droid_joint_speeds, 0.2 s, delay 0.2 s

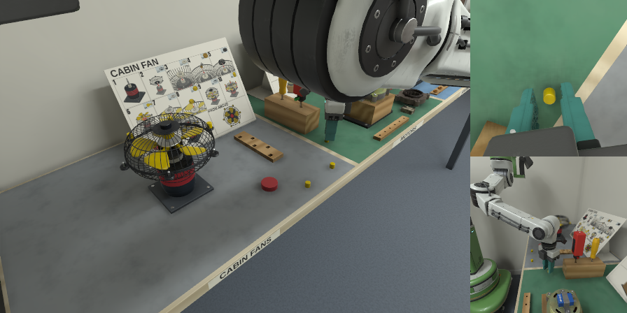R joints 96 73 -101 64 -101 73 -66, 618 -476 31, 0 0 -100, -61 79 0, 27. Torso joints 518. Base. Camera 175 215 531, 65 -48 -59, -63 -78 -7

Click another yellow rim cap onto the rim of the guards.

[-0.01, -0.02, 0.00, -0.03, 0.00, -0.02, -0.02, 0.99, 0.000, 0.000, 0.000, 0.00]
